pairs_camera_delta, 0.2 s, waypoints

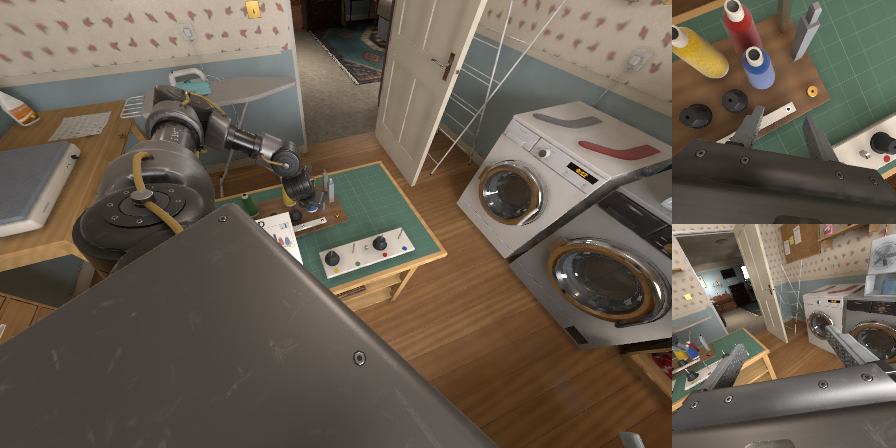R 482 326 311, 26 -74 62, 97 21 -15, 110. L -80 -73 841, 14 20 97, 95 26 -19, 55. Base. Head 43 54. Camera 1577, 0 -59 -81

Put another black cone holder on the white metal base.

R: position x=+0 y=+0 z=+0 | L: position x=-56 y=-21 z=+10 rotation rx=+0.0 ry=-3.8 rz=-5.3 | base forward=+0 left=+0 turn_left=+0.0 | head pan=-0.1 tilt=+0.0
